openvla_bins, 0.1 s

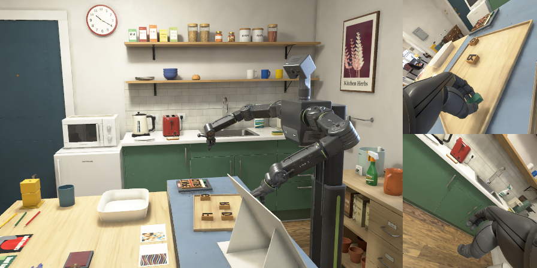R 59 107 2484, 3 95 30, 10 -30 95, 38, tips 13 14 104, 20 64 105, 5 64 105, -9 34 55, -18 33 50. L 236 327 1450, 1 99 17, 92 5 -40, 8, tips 13 -29 104, 20 -50 105, 5 -50 104, -8 -34 53, -18 -33 48. Base. Camera 610, -1 -99 -16

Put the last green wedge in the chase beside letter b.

128 128 128 128 128 128 121 128 128 128 128 128 128 128 128 128 128 128 128 128 128 128 122 121 139 129 123 126 0 128 128 128 128 128 128 128 128 128 128 128 128 128 128 128 128 128 128
